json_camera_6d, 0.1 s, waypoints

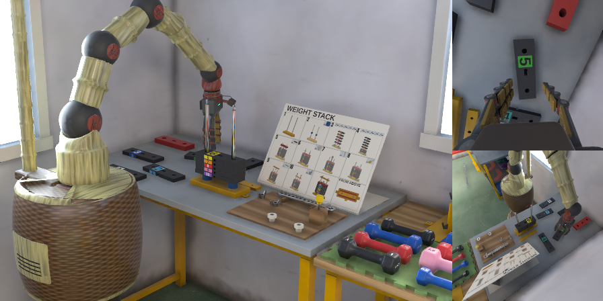R -47 -37 2619, 3 93 37, 36 -36 86, 70. Base. Camera 1562, 1 -95 -30
{"arm": {"position": [-0.047, -0.037, 2.619], "rotation": [-0.932, -0.107, 0.346, 0.361, -0.359, 0.861], "gripper": 0.070}, "base": [0.000, 0.000, 0.000]}

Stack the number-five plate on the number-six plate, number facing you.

{"arm": {"position": [-0.053, -0.017, 2.640], "rotation": [-0.938, -0.108, 0.329, 0.345, -0.375, 0.861], "gripper": 0.070}, "base": [0.000, 0.000, 0.000]}
